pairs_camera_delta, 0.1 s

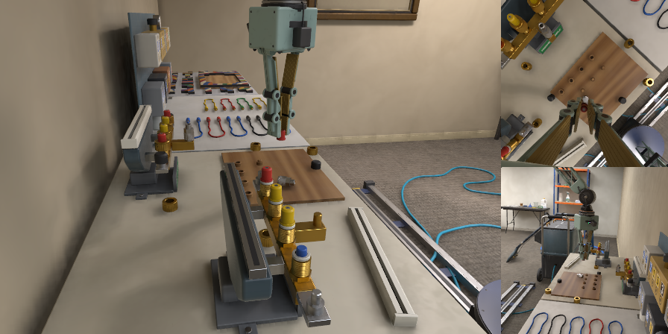R 63 -94 795, -1 92 40, 73 -26 63, 16. Base. Camera 379, 1 -92 -39

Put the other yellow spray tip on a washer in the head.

position x=-1 y=+13 z=-55 rotation rx=-0.4 ry=-7.3 rz=-3.2 grip=-3 | base forward=+0 left=+0 turn_left=+0.0
